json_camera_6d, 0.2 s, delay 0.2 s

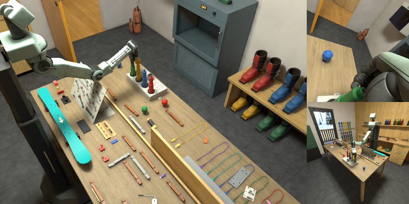R -175 -341 2137, 1 70 72, -3 -72 70, 20, tips 20 36 148, 31 75 149, 8 74 149, -13 51 67. Base. Camera 2298, 0 -71 -71
{"arm": {"position": [-0.175, -0.341, 2.137], "rotation": [-0.999, 0.031, -0.014, -0.032, -0.717, 0.696], "gripper": 0.020, "thumb": [0.020, 0.036, 0.148], "index": [0.031, 0.075, 0.149], "middle": [0.008, 0.074, 0.149], "ring": [-0.013, 0.051, 0.067]}, "base": [0.000, 0.000, 0.000]}

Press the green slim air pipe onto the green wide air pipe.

{"arm": {"position": [-0.175, -0.338, 2.141], "rotation": [-0.999, 0.024, -0.021, -0.032, -0.708, 0.705], "gripper": 0.004, "thumb": [0.025, 0.077, 0.130], "index": [0.028, 0.056, 0.142], "middle": [0.007, 0.054, 0.140], "ring": [-0.013, 0.051, 0.067]}, "base": [0.000, 0.000, 0.000]}
